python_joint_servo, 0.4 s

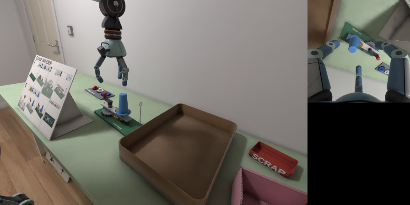R joints 30 21 99 4 54 -111, 419 -247 234, -1 0 -100, 20 98 0, 93, tips 0 -59 147, 45 26 147, -45 26 147. Torso joints 296. Base. Camera -2 -637 403, 81 39 -43, 47 -88 8
arm.servo_j([0.530, 0.373, 1.736, 0.064, 0.944, -1.938])
arm.gripper.move(0.093)
arm.move_thumb(0.000, -0.059, 0.147)
arm.move_index(0.045, 0.026, 0.147)
arm.move_middle(-0.045, 0.026, 0.147)
torso.move(0.296)
base.move(0.000, 0.000, 0.000)

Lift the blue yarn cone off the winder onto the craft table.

arm.servo_j([0.527, 0.489, 1.636, 0.068, 0.918, -1.891])
arm.gripper.move(0.067)
arm.move_thumb(0.000, -0.046, 0.147)
arm.move_index(0.035, 0.020, 0.147)
arm.move_middle(-0.034, 0.021, 0.147)
